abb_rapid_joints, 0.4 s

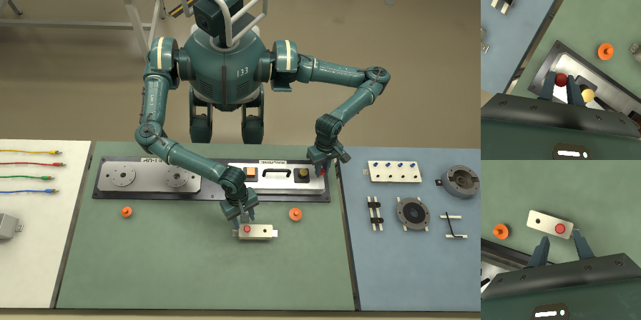R joints 91 2 -82 65 -105 79 34, 583 74 115, 33 19 -92, 49 -87 0, 46. L joints 95 81 -84 128 -101 90 66, 400 353 118, 33 12 -94, 34 -94 0, 23. Torso joints 336. Base. Camera 826 33 1099, -43 3 -90, 0 100 3
T_ROB_R: MoveAbsJ [90.9,2.3,-82.2,65.2,-104.6,78.7,33.8], vmax, fine, tool0;
T_ROB_R: g_MoveTo 46.4;
T_ROB_L: MoveAbsJ [94.5,81.4,-83.8,127.9,-101.4,89.6,65.8], vmax, fine, tool0;
T_ROB_L: g_MoveTo 22.6;
Set_torso [336.3];
Set_base [0.0,0.0,0.0];

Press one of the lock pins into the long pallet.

T_ROB_R: MoveAbsJ [90.9,2.2,-82.2,65.1,-104.6,78.7,33.7], vmax, fine, tool0;
T_ROB_L: MoveAbsJ [93.1,81.7,-84.6,128.2,-102.9,88.1,66.2], vmax, fine, tool0;
T_ROB_L: g_MoveTo 0.0;
Set_base [0.2,0.2,0.0];
